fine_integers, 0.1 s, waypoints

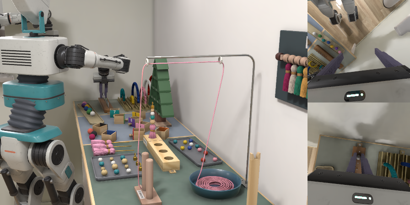R 629 -66 36, 32 22 -92, 57 -82 0, 17. L 420 180 289, 0 0 -100, 0 100 0, 128. Base. Camera -1427 -1182 548, 91 34 -23, 35 -94 0
62941,-6594,3586,-28314,-8931,-5763,1718,42015,18017,28889,-13,31413,-5,12800,0,0,0

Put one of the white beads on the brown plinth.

62951,-6613,3407,-28344,-8951,-5772,2718,42000,18090,28895,-13,31414,-5,12800,67,-1,-2
